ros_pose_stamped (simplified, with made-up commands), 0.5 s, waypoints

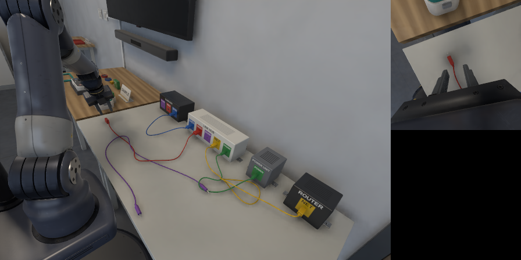R 326 426 85, 24 22 -95, 97 -11 22, 37. Base. Camera 95 -448 550, 58 60 -55, 76 -65 10
pose: {position: {x: 0.3255, y: 0.4256, z: 0.0854}, orientation: {x: 0.725, y: 0.668, z: 0.165, w: 0.001}}
gripper: {position: 0.0369}
base: {forward: 0.0000, left: 0.0000, turn_left: 0.000}

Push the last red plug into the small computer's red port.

pose: {position: {x: 0.3166, y: 0.4465, z: 0.0504}, orientation: {x: 0.689, y: 0.701, z: 0.186, w: 0.014}}
base: {forward: 0.0007, left: 0.0000, turn_left: -0.001}
